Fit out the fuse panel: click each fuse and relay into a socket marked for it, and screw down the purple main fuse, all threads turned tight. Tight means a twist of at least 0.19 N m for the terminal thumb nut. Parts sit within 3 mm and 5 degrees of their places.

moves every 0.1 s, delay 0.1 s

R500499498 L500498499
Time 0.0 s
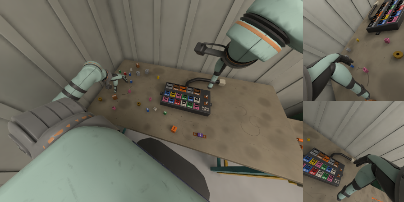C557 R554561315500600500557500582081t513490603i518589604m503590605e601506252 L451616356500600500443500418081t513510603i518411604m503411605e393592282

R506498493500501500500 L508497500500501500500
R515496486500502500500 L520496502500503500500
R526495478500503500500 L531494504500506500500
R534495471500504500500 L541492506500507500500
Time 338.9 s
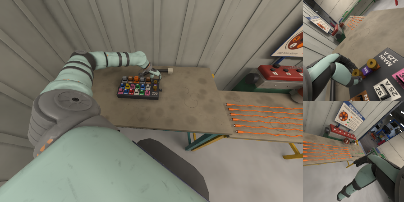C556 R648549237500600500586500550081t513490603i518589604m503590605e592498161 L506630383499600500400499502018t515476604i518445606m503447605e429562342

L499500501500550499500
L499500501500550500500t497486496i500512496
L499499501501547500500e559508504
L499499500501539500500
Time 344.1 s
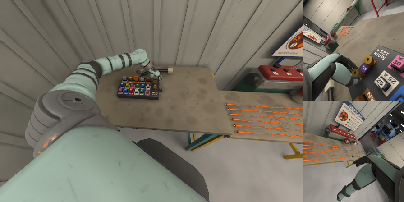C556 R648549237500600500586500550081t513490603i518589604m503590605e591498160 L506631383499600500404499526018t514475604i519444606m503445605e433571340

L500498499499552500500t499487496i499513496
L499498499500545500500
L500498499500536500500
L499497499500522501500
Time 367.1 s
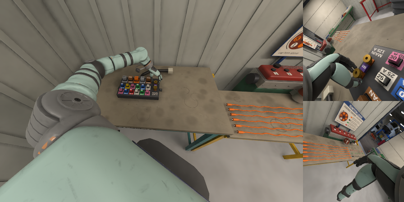C556 R648549237500600500586500550081t513490603i518589604m503590605e592498160 L506630383499600500402498519029t512481604i518440606m503440605e434571340

L500499499500450499500
L501499497500454499500e490496496
L500499498500453499500
L499498500501449499500
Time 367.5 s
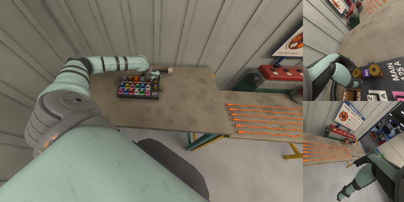C556 R648549237500600500586500550081t513490603i518589604m503590605e592498160 L506631382498600499416498445030t512482604i518440606m503440605e424566338

L500498501501447500500
L500497501501447500500
L500498500501447500500
L499498499501447501500
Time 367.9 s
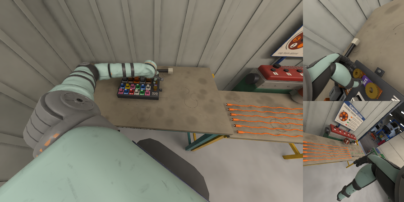C556 R648549237500600500586500550081t513490603i518589604m503590605e592498160 L506630383500600499480499402030t513482604i518440606m503440605e431574338

L499498499500452502500
L500498499500461502500
L499499499500474501500
L499499499500489501500
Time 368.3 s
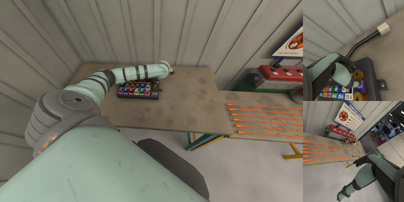C556 R648549237500600500586500550081t513490603i518589604m503590605e591498160 L506630383500600500549500413030t513482604i518440606m503440605e446582338

hold
hold
L499499499500500500500
hold
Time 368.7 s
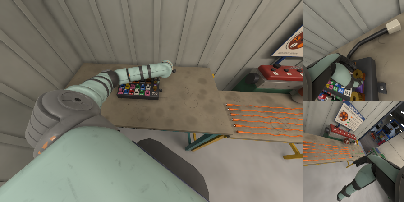C556 R648549237500600500586500550081t513490603i518589604m503590605e591498160 L506630383500600500558500418030t513482604i518440606m503440605e449583338

hold
L499500499t500495500i500506500m500505500
L499501499
Lt500495500i500506500m500505500
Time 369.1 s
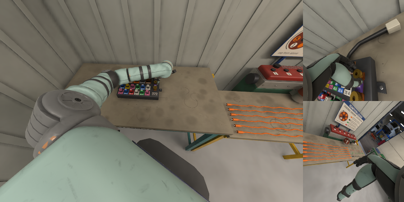C556 R648549237500600500586500550081t513490603i518589604m503590605e591498160 L506631383500600500558500418025t513480604i518443606m503442605e449583338

L499500500500502500500t500498500i500501499m500505500
L499500500500513500500t500495499i500505499m500501500
L498499499500526500500t501489497i500509497m501501499
L498499499500539499500t501484495i499512496m501502498
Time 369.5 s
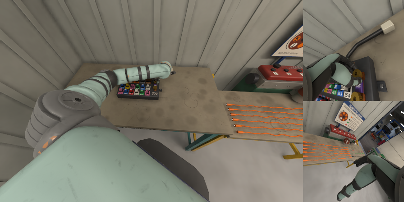C556 R648549237500600500586500550081t513490603i518589604m503590605e591498160 L506631383499600500545500411020t513478604i518444606m503446605e447583338

L498499500500548499500
L498499500500552499500t500485496i499512497m500504499
L498499499500553499500
L498499499499553500500
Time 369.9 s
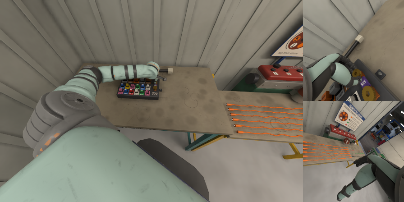C556 R648549237500600500586500550081t513490603i518589604m503590605e591498160 L506631383500600500474500403019t514477604i518445605m504446604e431576337

L499499499499553500500i499514496
L499499499499550499500
L498499500500547499500
L498499501500547499500
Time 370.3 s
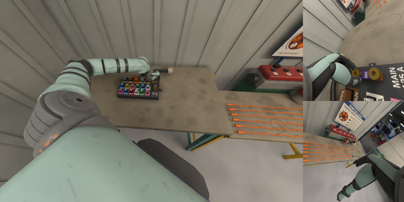C556 R648549237500600500586500550081t513490603i518589604m503590605e592498160 L506631382499600500414499450018t513476604i517444606m503446605e424567337

L498498501500550499500
L499498500499552499500
L499498500499553499500
L499498500499553499500
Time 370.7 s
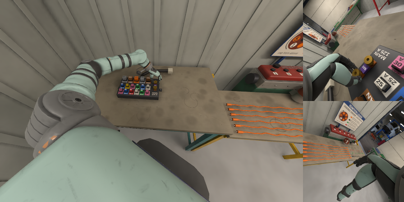C556 R648549237500600500586500550081t513490603i518589604m503590605e591498160 L506631383499600500403499524018t514476604i517444606m503446605e432571340

L499498499500553500500
L499498499500547500500
L499498499500537501500
L499498499500523501500
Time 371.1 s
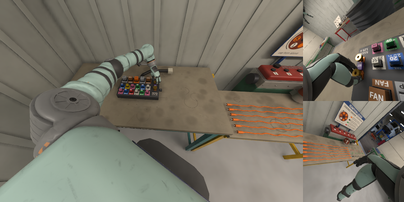C556 R648549237500600500587500550081t513490603i518589604m503590605e591498160 L506631383501600500444501583018t513476604i517444606m503446605e456572344

L499498499500510501500
Lt498490497i500512496m500503499
Lt498491498i500510497
Lt499492498i500509497
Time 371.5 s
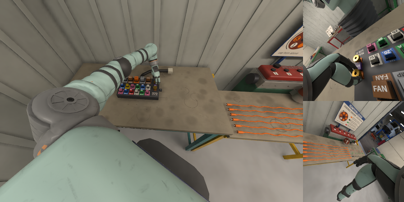C556 R648549237500600500586500550081t513490603i518589604m503590605e591498160 L506631383500600500457500590019t512476604i518445606m503446605e466570344

L499497499t500496499i500504499m500501499
L499496500500499500500t501500500i499499500m501500500
L499496500500490500500t501500500i499499500m500499500
L499497499501477500500t501501500i499499500m500498500
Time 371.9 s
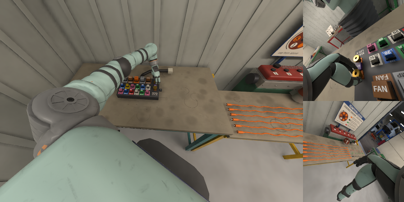C556 R648549237500600500586500550081t513490603i518589604m503590605e591498160 L506631383499600500455500589021t512478604i518443606m503445605e465570344

L498498499500464499500t501502500i500499500m500498500
L498498499500454499500t501504500i500496500m500496500
L498498499500448499500t500504500i500495499m500496500
L498499499500447499500t500502500i500497499
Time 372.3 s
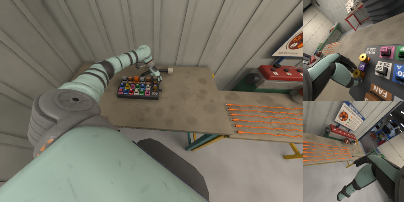C556 R648549237500600500586500550081t513490603i518589604m503590605e591498160 L506630383499600500413499549027t513480605i517440606m503441605e446573342

L499499499500447499500i500500499
L500499499500447500500
L500498498500449499500e478487495
L501499497500452499500e487503493
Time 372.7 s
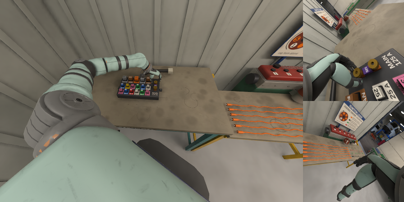C556 R648549237500600500586500550081t513490603i518589604m503590605e592498160 L506631383498600500405498470030t513482605i517439605m503439605e427569338

L501499497500452499500
L500498500501449499500e506521495
L499498501501447500500
L499498500501447500500
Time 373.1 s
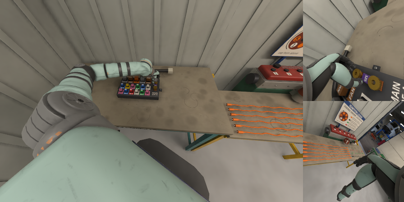C556 R648549237500600500586500550081t513490603i518589604m503590605e592498160 L506631383500600498452499412030t513482605i517439605m503439605e425573336

L500498499501447501500
L500498500501447501500
L499498499501452502500
L499498499500461502500
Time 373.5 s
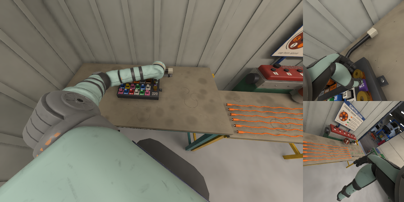C556 R648549237500600500586500550081t513490603i518589604m503590605e592498160 L506630383501600500529499404030t513482605i517439605m503439605e439584336

L499499499500474501500
L499499498500489501500
L499499498
hold
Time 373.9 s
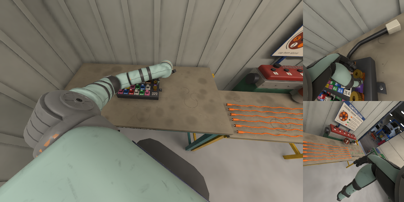C556 R648549237500600500586500550081t513490603i518589604m503590605e591498160 L506630383500600500558500418030t513482605i517439605m503439605e449588335

hold
L499500500t500495500i501504500m500505500
L499501500500499500500i501509500
Lt500495500i500504500m500505500
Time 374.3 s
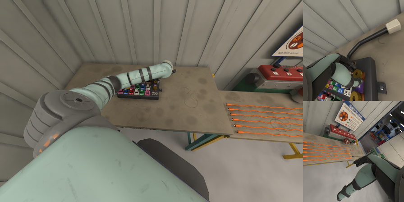C556 R648549237500600500586500550081t513490603i518589604m503590605e591498160 L506630383500600500558500418026t513480605i518441605m503442605e450588335

L499500499500502500500t500501500i500504500m500505500
L499500499500514500500t500496499i500501500m500501500
L498500500499527500500t501490498i500505499m500501499
L498499500499539500500t501484495i499509497m500503498e464482504
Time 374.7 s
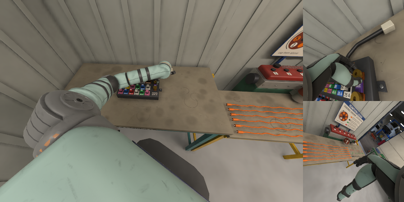C556 R648549237500600500586500550081t513490603i518589604m503590605e591498160 L506631383499600500545500411021t513479605i518444605m503446605e448588335

L498498500500548499500t501484495i499510497
L498499500500552499500t500484495i499510497m501504499
L498498500500553499500i500511497
L498498500499553499500t499485496
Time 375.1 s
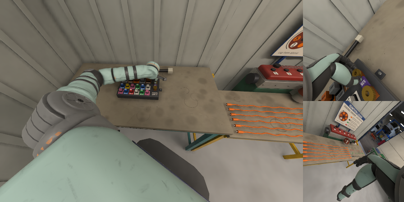C556 R648549237500600500586500550081t513490603i518589604m503590605e591498160 L506631383499600500474499403018t514476604i518444605m503446605e432580336

L498499499499553499500
L499499499500550499500
L498498500500548499500
L498498501500549500500
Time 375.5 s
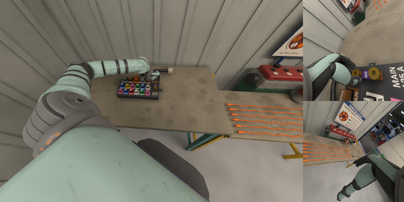C556 R648549237500600500586500550081t513490603i518589604m503590605e592498160 L506631382499600500413499450018t513475604i519444605m504445605e424570336

L499498501500551500500m500506498
L499498500499552499500
L499498500499553499500
L499498500499553499500
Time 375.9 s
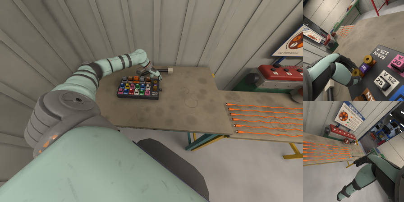C556 R648549237500600500586500550081t513490603i518589604m503590605e591498160 L506631383499600501403499526018t513475604i519444605m503445605e433573339

L499498499499552500500
L499498499500546500500
L499498499500537500500
L499498498500522501500
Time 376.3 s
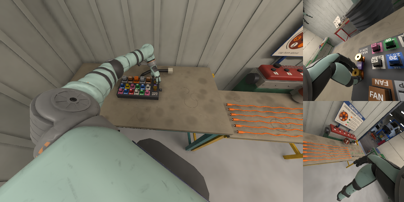C556 R648549237500600500587500550081t513490603i518589604m503590605e591498160 L506631383501600500445501584018t513475604i519444605m503445605e456572343

hold
hold
hold
hold
